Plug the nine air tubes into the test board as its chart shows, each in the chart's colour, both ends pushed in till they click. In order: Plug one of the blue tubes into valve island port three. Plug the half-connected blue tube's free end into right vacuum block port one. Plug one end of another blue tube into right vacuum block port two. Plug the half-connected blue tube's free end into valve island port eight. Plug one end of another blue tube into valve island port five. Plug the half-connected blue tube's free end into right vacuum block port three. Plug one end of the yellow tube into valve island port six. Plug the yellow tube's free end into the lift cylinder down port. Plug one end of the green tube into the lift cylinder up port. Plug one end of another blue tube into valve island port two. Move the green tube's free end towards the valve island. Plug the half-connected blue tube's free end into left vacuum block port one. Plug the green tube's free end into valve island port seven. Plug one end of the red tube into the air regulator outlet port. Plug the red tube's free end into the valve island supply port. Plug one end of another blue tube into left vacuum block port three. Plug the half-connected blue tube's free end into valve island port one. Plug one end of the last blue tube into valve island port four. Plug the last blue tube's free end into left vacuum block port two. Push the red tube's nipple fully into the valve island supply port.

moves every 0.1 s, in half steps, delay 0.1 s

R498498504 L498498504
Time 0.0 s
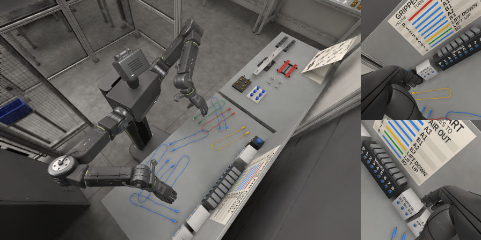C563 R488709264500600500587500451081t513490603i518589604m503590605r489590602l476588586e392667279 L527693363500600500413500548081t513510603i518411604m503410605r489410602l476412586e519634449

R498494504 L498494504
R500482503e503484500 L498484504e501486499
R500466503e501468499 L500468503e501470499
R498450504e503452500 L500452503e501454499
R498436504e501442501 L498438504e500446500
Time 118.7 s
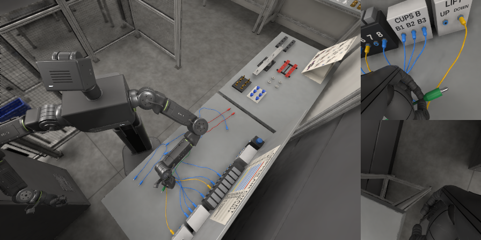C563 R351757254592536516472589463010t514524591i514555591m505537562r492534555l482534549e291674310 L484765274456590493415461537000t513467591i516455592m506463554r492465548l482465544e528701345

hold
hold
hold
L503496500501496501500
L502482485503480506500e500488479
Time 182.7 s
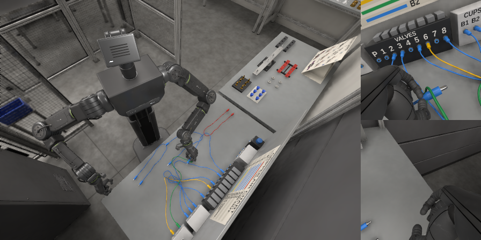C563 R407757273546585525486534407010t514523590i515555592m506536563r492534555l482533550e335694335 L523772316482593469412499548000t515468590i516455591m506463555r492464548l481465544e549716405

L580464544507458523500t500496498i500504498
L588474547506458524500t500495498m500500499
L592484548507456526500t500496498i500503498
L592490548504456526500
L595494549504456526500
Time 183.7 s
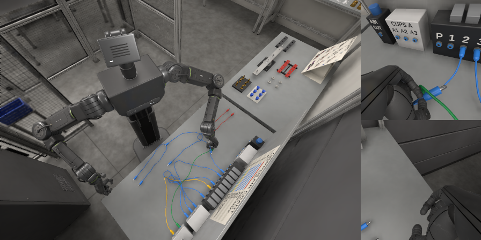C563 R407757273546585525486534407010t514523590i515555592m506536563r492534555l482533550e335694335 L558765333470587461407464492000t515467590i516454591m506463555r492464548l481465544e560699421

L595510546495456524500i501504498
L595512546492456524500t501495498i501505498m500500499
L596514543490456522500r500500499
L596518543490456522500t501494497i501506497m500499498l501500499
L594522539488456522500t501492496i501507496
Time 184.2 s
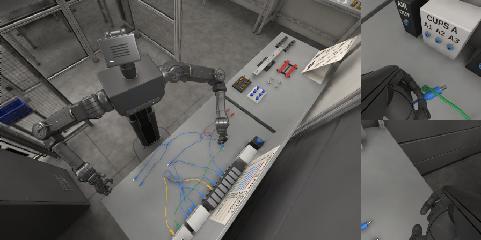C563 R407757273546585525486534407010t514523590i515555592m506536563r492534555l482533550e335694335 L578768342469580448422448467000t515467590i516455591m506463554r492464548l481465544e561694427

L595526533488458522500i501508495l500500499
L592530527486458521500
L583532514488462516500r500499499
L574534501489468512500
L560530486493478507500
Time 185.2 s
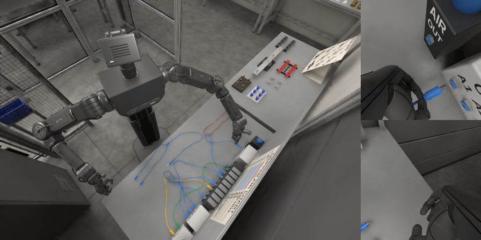C563 R407757273546585525486534407010t514523590i515555592m506536563r492534555l482533550e335694335 L607778344479566428451429449000t515467590i516455591m506462553r492463547l481465543e560701417

Li501503498r500501501l501500501
Lm500501501
hold
Lr500500501
Lm500500501
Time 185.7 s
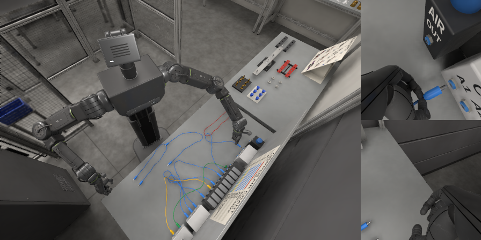C563 R407757273546585525486534407010t514523590i515555592m506536563r492534555l482533550e335694335 L607778344479567428451430449000t515467590i516455591m506463554r492464548l482465543e559702416

L497496500
hold
hold
hold
L499498499501500501500
L500498497503500503500
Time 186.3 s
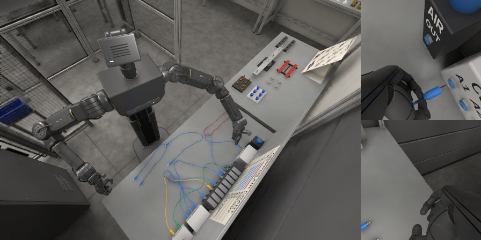C563 R407757273546585525486534407010t514523590i515555592m506536563r492534555l482533550e335694335 L607778344479567428451430449000t515467590i516455591m506463554r492464548l482465544e559701416

L503500494504500504500
L506500492
L509500489
L511498488
L513498488
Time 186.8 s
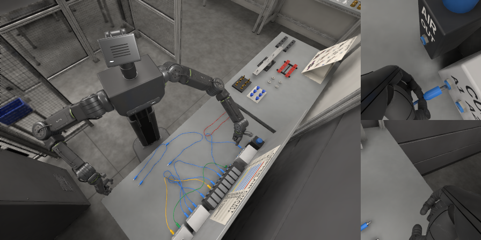C563 R407757273546585524486534407010t514523590i515555592m506536563r492534555l482533550e335694335 L608778342478567430452429447000t515467590i516454591m506463554r492464549l482465544e559702413

L515498487500500500500i500504498
L518498481t501495498i501505498
L519498480t501494497i501506497m500500499r500500499
L516498482i501507497
Lt503493496i501508495l500500499
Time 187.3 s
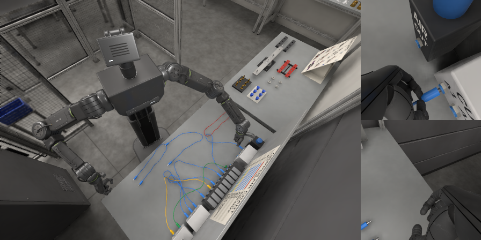C563 R407757274546585524486534407010t514523590i515555592m506536563r492534555l482533550e335694335 L610778340478568430453429447000t512467590i516454592m506463554r492464548l482465544e559703408

Lt505492496i502509495m500499499
Lr499499499
hold
hold
L502498496t504494497i501508495m500501501l500500501
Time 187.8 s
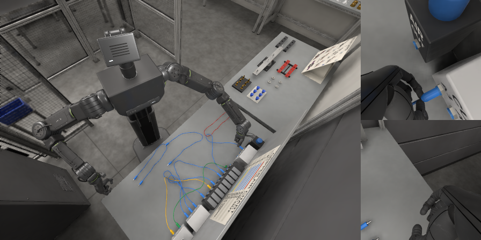C563 R407757274546585524486534407010t514523590i515555592m506536563r492534555l482533550e335694335 L611778340478568430453430447000t512467589i517454592m506462553r491464547l482465543e559703407

L497498500t503500499i499502497m500501504r500502503l501501503
L496496504t502507501i498495499m499500506r500502506l501502506
L494492508t502510502i497492500m499501507r500502507l500501504e506488522
L492484521t502510502i499491501m500501506
L486472532t501505500i499495500l500500501
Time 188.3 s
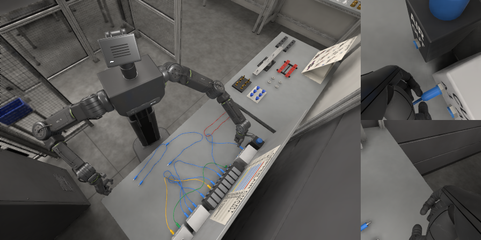C563 R407757273546585525486534407010t514523590i515555592m506536563r492534555l482533550e335694335 L611777340478568430453430447006t514474591i516448592m505463560r491466553l482467548e560703408

L473454530500498500500t500501500r500500501l500500501
L455442516500496503500l500500501
L431440484500492503500l500500501
L412448453500492503500
L399468424500490503500l501500501
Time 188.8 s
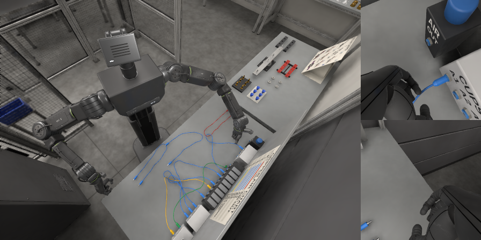C563 R407757274546585524486534407010t514523590i515555592m506536563r492534555l482533550e335694335 L603768342480568429455429446010t514477591i515444591m506464562r491466555l481467549e562696419

L397486407501490501500
L400506396501488501500
L406522391500488500500e480548418
L418540388499488501500
L432550395499490501500
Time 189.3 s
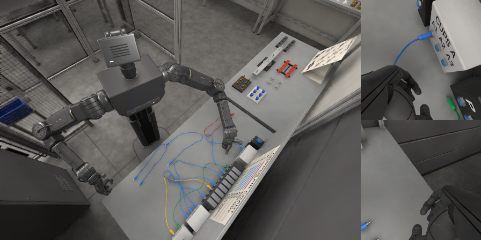C563 R407757273546585524486534407010t514523590i515555592m506536563r492534555l482533550e335694335 L583768322485568428460430442010t514477591i515444591m506464562r491466555l482467550e560702412

L453540424
L474522459500496500500
hold
hold
L500500503
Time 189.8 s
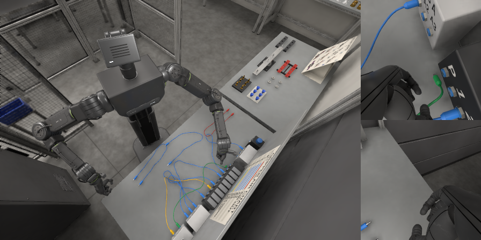C563 R407757273546585525486534407010t514523590i515555592m506536563r492534555l482533550e335694335 L576774310488568428462429440010t514477591i515444591m506464562r491466555l482467550e555709398

hold
L502504496
L502512487
L501518480
L501522477
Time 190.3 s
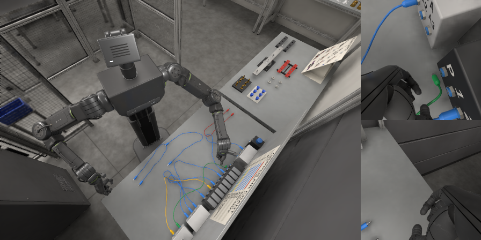C563 R407757273546585525486534407010t514523590i515555592m506536563r492534555l482533550e335694335 L576775309487568428462429440010t514477591i515444591m506464562r491466555l482467550e554709397

L500520479
L500516482
L498512486
L499508493500500500500
hold
